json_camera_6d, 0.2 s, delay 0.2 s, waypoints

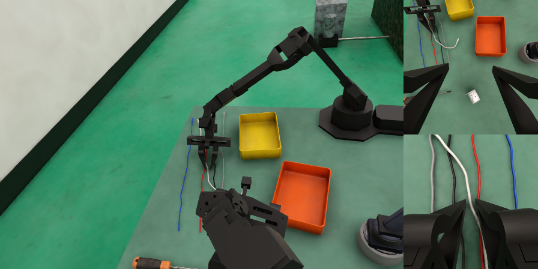R 22 111 955, -3 98 21, -99 -5 9, 14. L 95 149 543, 32 19 93, 91 19 -36, 66. Camera 728, -18 -73 -66
{"right": {"position": [0.022, 0.111, 0.955], "rotation": [-0.098, 0.202, -0.975, -0.995, -0.051, 0.090], "gripper": 0.014}, "left": {"position": [0.095, 0.149, 0.543], "rotation": [0.242, -0.964, 0.108, 0.915, 0.190, -0.357], "gripper": 0.066}}

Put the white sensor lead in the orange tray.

{"right": {"position": [0.022, 0.111, 0.955], "rotation": [-0.095, 0.212, -0.973, -0.995, -0.050, 0.086], "gripper": 0.000}, "left": {"position": [0.095, 0.149, 0.543], "rotation": [0.243, -0.964, 0.110, 0.915, 0.191, -0.356], "gripper": 0.066}}
